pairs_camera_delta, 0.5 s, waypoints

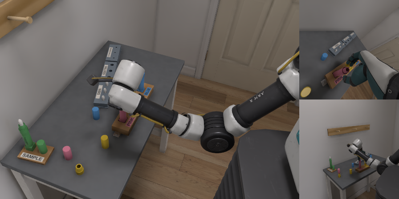R -94 -4 975, -4 70 71, -14 -71 69, 39, tips 15 20 124, 24 74 125, 6 74 125, -10 41 64, -22 40 58. Base. Camera 833, 5 -70 -71

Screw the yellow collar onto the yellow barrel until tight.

position x=+1 y=-11 z=-11 rotation rx=+0.0 ry=+0.1 rz=-0.1 grip=-1 thumb thumb_x=+0 thumb_y=+0 thumb_z=+0 index index_x=+0 index_y=+0 index_z=+0 middle middle_x=+0 middle_y=+0 middle_z=+0 ring ring_x=+0 ring_y=-1 ring_z=+2 little little_x=+1 little_y=-1 little_z=+2 | base forward=+0 left=+0 turn_left=+0.0
